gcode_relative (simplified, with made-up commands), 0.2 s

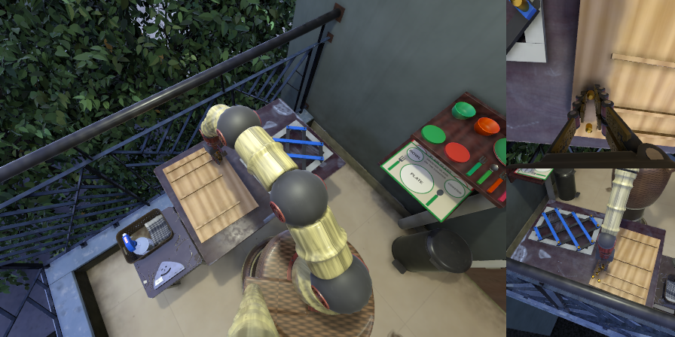R 559 443 654, 0 0 -100, -77 64 0, 14. Base. Camera 40 204 1682, 42 4 -90, 10 -99 0

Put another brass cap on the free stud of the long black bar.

G91 G1 X1.2 Y-0.5 Z11.1 A0.0 B0.0 C0.0 S0.3
